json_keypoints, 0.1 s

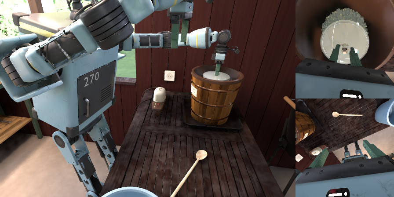R 428 37 560, 0 0 -100, 0 -100 0, 110. L 556 512 309, -1 0 -100, 5 -100 0, 31. Base. Camera 585 -594 675, -36 81 -47, 92 40 0
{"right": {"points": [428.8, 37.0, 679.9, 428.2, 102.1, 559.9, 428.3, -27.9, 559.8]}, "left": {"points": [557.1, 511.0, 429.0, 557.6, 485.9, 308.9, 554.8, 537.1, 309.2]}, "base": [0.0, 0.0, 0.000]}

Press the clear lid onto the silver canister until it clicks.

{"right": {"points": [430.4, 38.9, 681.2, 430.0, 103.8, 561.1, 430.1, -26.2, 561.2]}, "left": {"points": [558.8, 511.3, 424.0, 557.0, 501.6, 304.0, 555.8, 521.6, 304.1]}, "base": [0.0, -0.2, 0.000]}
